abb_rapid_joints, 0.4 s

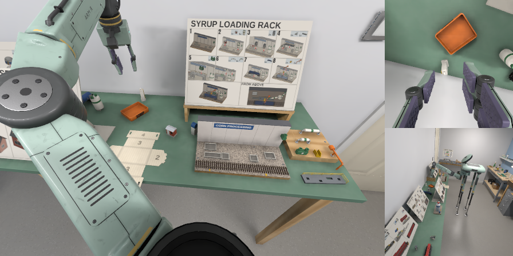R joints -62 115 81 55 -103 -100 -16, 787 326 216, 20 6 -98, -31 95 0, 40. Torso joints 595. Base. Head 7 45. Camera 236 10 467, 71 9 -70, 12 -99 0
MoveAbsJ [-61.8,115.5,80.5,55.0,-103.3,-100.1,-15.7], vmax, fine, tool0;
g_MoveTo 40.1;
Set_torso [594.7];
Set_base [0.0,0.0,0.0];
Set_head [7.0,44.7];

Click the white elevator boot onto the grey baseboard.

MoveAbsJ [-53.8,108.8,84.6,47.3,-96.8,-94.8,-19.2], vmax, fine, tool0;
Set_base [0.0,0.1,0.0];
Set_head [6.9,44.7];
